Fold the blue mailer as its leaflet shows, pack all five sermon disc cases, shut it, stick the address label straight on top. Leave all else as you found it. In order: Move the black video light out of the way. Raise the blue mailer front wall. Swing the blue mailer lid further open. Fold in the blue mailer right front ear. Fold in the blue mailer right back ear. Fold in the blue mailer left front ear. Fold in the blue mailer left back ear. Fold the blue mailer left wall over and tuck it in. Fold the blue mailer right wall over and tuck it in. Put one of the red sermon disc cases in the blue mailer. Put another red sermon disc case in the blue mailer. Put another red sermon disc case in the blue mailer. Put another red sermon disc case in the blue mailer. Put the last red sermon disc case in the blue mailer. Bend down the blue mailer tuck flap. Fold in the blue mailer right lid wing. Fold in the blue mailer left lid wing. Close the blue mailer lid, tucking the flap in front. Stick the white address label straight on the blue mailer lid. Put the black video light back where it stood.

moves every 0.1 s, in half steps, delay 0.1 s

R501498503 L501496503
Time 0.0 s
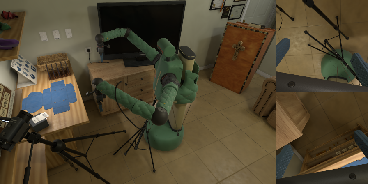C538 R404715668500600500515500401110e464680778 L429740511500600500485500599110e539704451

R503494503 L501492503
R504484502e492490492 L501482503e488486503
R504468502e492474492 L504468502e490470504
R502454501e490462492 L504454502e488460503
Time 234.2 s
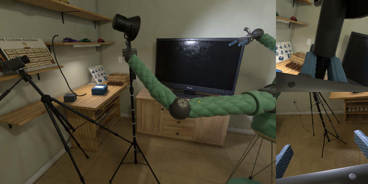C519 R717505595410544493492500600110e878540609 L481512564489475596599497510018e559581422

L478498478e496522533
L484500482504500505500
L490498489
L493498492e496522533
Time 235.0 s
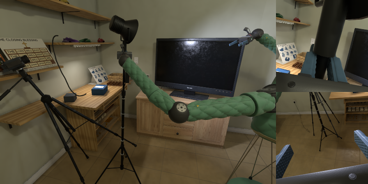C519 R717505595410544493492500600110e879540609 L473517557490475596599503511018e559587424

hold
hold
L508484497
L510484492
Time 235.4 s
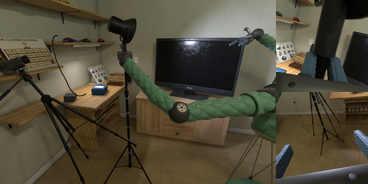C519 R717505595410544493492500600110e879540609 L474517557490474596599497510018e559587423

L513484487
L513486487
L513486489
L512486492
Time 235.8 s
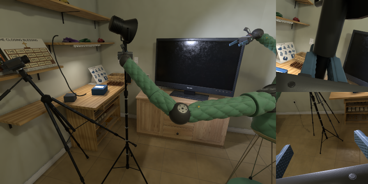C519 R717505595410544493492500600110e878540609 L475517555491475596599501510018e560588421

L511486490504500494500
L513486489506500492500
L513486487
L513486489506502494500
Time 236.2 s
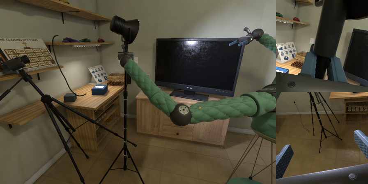C519 R717505595410544493492500600110e878540609 L476518553490475596599502511018e560588418

L513486489e497514518
L513486489e498518520
L511488490e496514520
L511486490e497508516
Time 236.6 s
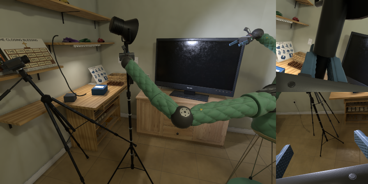C519 R717505595410544493492500600110e879540609 L478518551490473596599496510018e561590415

L513486487e496506514
L513484487e499508511
L513486489e497506511
L513488489e497510511
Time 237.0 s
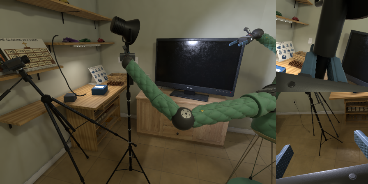C519 R717505595410544493492500600110e878540609 L480519548490474596600499510018e561590412

L511492494e498512513
L508498497e497512516
L504502501e497518522
L504502499e497524524
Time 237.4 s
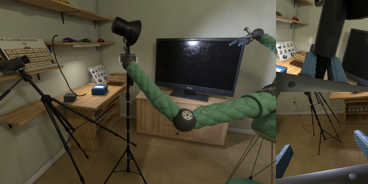C519 R717505595410544493492500600110e878540609 L481521547491475596600501510018e562591410

L504500501e496526531
L506500500e497526528
L504500501e495520529
Le495514529
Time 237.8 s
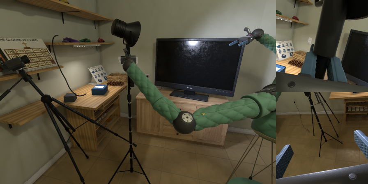C519 R717505595410544493492500600110e878540609 L481523547490474596600498510018e562595410

hold
hold
L509498508
L523498513501500504500
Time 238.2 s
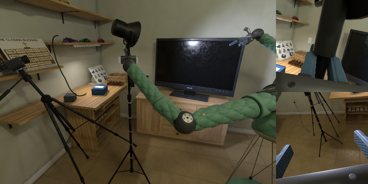C519 R717505595410544493492500600110e878539609 L481523547490474596600498510017e562595411

L541498522
L558496529500502506500
L580498543499502509500
L595502553499502509500e501502502
